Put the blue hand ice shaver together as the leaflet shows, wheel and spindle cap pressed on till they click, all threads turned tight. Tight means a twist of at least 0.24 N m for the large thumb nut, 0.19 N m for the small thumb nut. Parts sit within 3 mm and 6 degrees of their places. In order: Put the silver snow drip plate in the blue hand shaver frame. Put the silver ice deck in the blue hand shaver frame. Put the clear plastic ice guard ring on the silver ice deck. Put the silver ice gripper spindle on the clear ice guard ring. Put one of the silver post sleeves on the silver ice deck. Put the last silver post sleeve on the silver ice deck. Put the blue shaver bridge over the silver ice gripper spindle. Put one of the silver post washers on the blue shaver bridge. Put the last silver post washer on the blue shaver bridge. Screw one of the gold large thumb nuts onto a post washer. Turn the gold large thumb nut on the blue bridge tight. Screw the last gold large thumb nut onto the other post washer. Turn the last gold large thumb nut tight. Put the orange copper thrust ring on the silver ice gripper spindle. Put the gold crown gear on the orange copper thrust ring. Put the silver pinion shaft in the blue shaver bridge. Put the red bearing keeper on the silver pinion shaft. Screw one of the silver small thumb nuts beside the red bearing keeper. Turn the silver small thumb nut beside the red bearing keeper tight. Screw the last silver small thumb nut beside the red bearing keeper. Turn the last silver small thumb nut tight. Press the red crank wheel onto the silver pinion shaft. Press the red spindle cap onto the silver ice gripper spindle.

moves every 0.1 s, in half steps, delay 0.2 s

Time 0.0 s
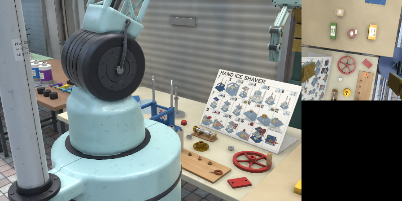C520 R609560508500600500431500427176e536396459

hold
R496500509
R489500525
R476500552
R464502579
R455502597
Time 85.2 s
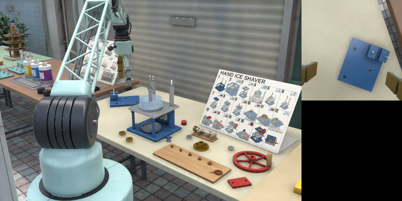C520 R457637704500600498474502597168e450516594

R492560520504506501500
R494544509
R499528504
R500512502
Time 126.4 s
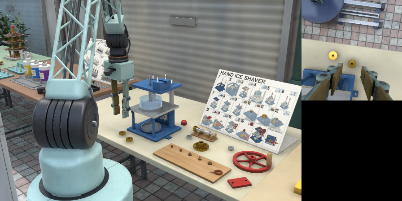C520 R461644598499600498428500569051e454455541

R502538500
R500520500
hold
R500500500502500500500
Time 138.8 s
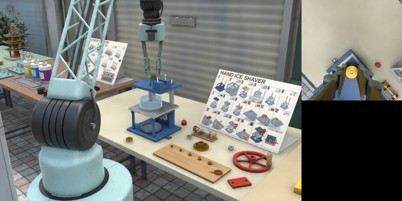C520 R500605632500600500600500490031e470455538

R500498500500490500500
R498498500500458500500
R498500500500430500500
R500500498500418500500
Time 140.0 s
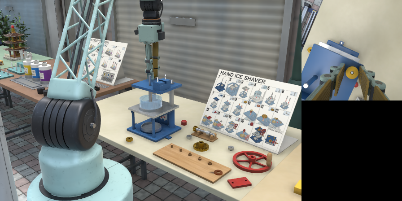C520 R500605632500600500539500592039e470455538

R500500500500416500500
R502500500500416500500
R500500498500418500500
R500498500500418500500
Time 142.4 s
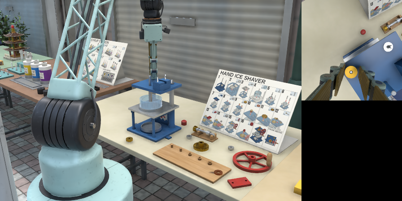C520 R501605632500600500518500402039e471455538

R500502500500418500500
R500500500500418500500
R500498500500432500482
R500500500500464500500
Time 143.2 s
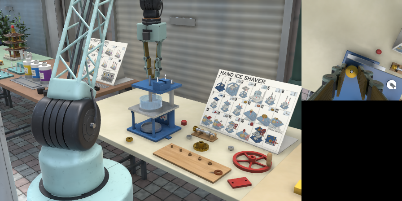C520 R500604632500600500586500449031e470455538

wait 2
R500500500500534500500
R500500500500570500500
R500500500500584500500
R500500500500582500500
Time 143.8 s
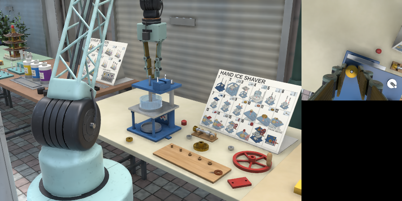C520 R500604632500600500581500441031e470455538

R500500500500582500500
R500500500500584500500
R502500500500584500500
R502500500500582500500
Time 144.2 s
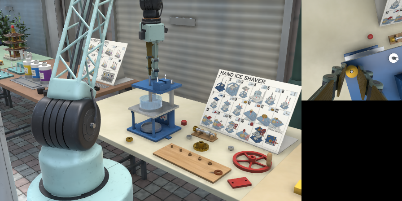C520 R500604632500600500531500405031e470455538

R502500500500582500500
R500500500500582500500
R500500498500582500500
R500500498500584500500
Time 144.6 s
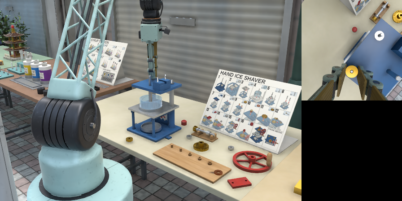C520 R500604632500600500470500405031e470455538

R502500498500584500500
R502500498500582500500
R500500498500582500500
R500500498500584500500
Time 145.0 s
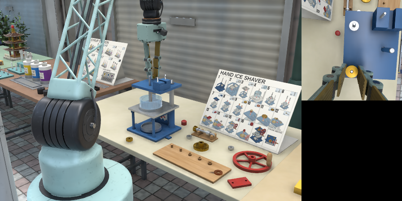C520 R500605632500600500420500440031e470455538

R500500498500584500500
R500500498500582500500
R500500498500582500500
R500500498500582500500
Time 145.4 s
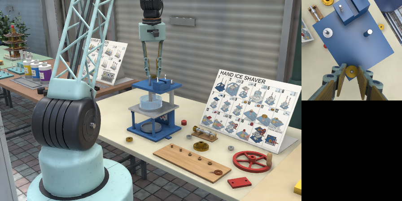C520 R500605632500600500400500498031e470455538

R500500498500582500500
R500500498500584502500
R500500498500584502500
R500500498500582500500
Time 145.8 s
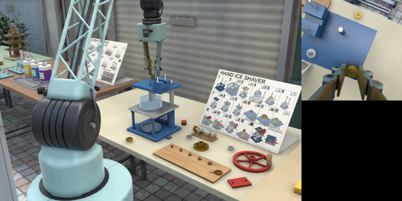C520 R500605632500600500417500556031e470455538

R498500498498582500500
R498500498500584502500
R500500498500584502500
R500500498500582500500
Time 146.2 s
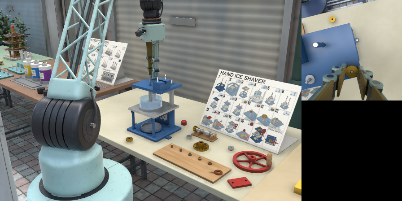C520 R500605632500600500465500594031e470455538

R500500500498582500500
R498500500500582502500
R498500500500584502500
R498500500500584500500
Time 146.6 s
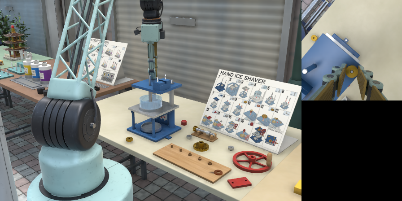C520 R500605632500600500526500596031e470455538

R500500500500582500500
R500500500500582500500
R500500500500582502500
R500500500500582500500
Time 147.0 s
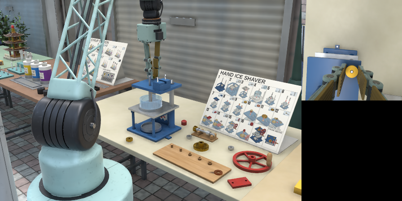C520 R500605632501600500578499563031e470455538

R500500500500584500500
R500500500500574500510
R500500500500542500508
hold
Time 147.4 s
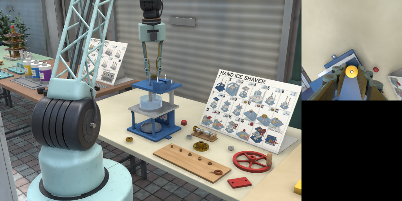C520 R500605632500600500600500506031e470455538

hold
R500498500500488500500
R500500500500458500500
R500500500500430500500
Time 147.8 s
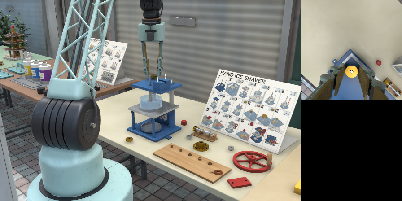C520 R500605632500600500599500487039e470455538

R500500500500418500500
R500500500500416500500
R500500500500416500500
R500500500500418500500
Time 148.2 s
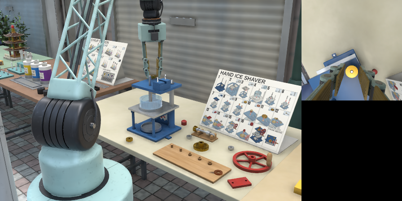C520 R500605632500600500595500530039e470455538

R500500500500418500500
R500500500500418500500
R500500500500418500500
R500500500500416500500
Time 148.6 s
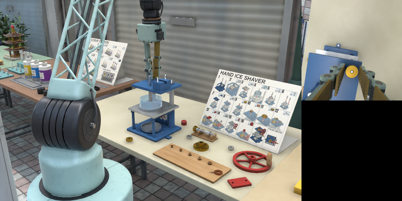C520 R500605632500600500560500580039e470455538

R500500500500416500500
R500500500500418500500
R500500500500418500500
R500500500500418500500
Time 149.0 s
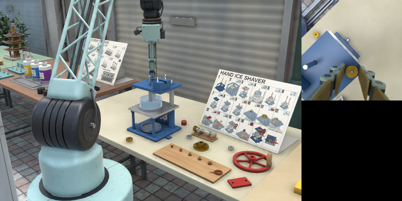C520 R500605632500600501502499600039e470455538

R500500500500418500500
R500500500500418500500
R500500500500416500500
R500502500500416500500
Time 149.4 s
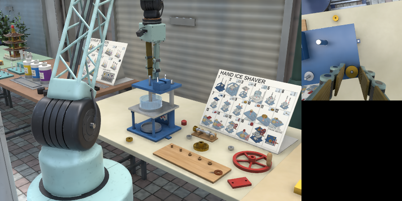C520 R500605632500600501444499583039e471455538

R500500500500418498500
R500500500500418498500
R500500500500418500500
R500500500500418500500
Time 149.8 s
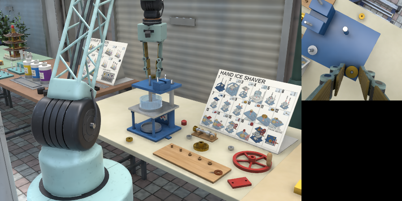C520 R500605632500600500406500534039e471455538

R500500500500418500500
R500500500500418500500
R500500500500416500500
R500500500500416500500
